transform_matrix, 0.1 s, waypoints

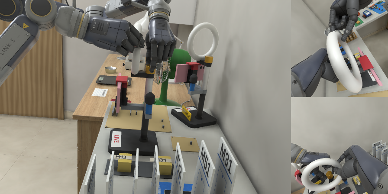R 582 28 331, 46 73 -50, 89 -41 22, 8, tips 15 30 124, 15 61 125, 7 45 63, -10 43 56, -22 42 51. L 615 101 259, -7 -3 -100, -38 93 0, 11, tips 19 -29 124, 15 -65 125, 7 -44 68, -10 -40 60, -21 -39 55. Camera 734 -658 453, -15 92 -35, 98 20 9
right matrix: 0.045 0.887 0.460 0.582 0.543 -0.408 0.734 0.028 0.839 0.217 -0.499 0.331; gripper: 0.008; thumb: 0.015 0.030 0.124; index: 0.015 0.061 0.125; middle: 0.007 0.045 0.063; ring: -0.010 0.043 0.056; little: -0.022 0.042 0.051
left matrix: -0.924 -0.377 -0.067 0.615 -0.376 0.926 -0.033 0.101 0.074 -0.005 -0.997 0.259; gripper: 0.011; thumb: 0.019 -0.029 0.124; index: 0.015 -0.065 0.125; middle: 0.007 -0.044 0.068; ring: -0.010 -0.040 0.060; little: -0.021 -0.039 0.055

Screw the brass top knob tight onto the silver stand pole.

right matrix: 0.044 0.887 0.460 0.582 0.542 -0.408 0.735 0.028 0.839 0.217 -0.499 0.331; gripper: 0.000; thumb: 0.017 0.042 0.121; index: 0.017 0.049 0.121; ring: -0.010 0.044 0.055; little: -0.021 0.041 0.051
left matrix: -0.981 -0.182 -0.071 0.616 -0.181 0.983 -0.017 0.101 0.073 -0.004 -0.997 0.260; gripper: 0.000; thumb: 0.020 -0.068 0.105; index: 0.023 -0.027 0.105; middle: 0.007 -0.044 0.066; ring: -0.010 -0.040 0.058; little: -0.021 -0.040 0.053
